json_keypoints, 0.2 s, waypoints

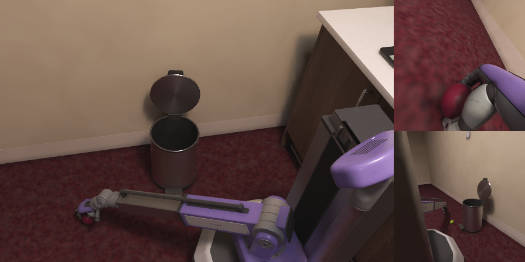R 743 -442 39, 0 -1 -100, 91 -42 0, 64, tips 16 7 123, 21 85 123, 4 86 123, -13 82 120, -28 82 106. Camera 538 564 1714, -20 -65 -73, -97 23 6
{"arm": {"points": [743.2, -441.6, 159.2, 705.3, -424.7, 39.1, 781.0, -460.2, 39.3], "thumb": [15.7, 7.0, 122.6], "index": [20.8, 84.8, 123.1], "middle": [3.7, 86.4, 122.9], "ring": [-12.9, 81.7, 119.8], "little": [-27.9, 82.1, 106.3]}}

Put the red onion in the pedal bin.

{"arm": {"points": [731.6, -447.5, 197.3, 698.9, -432.9, 77.7, 761.3, -462.2, 76.9], "thumb": [16.2, 29.7, 119.2], "index": [20.2, 72.9, 123.1], "middle": [4.1, 78.6, 122.0], "ring": [-12.7, 78.6, 119.7], "little": [-27.8, 81.9, 106.5]}}
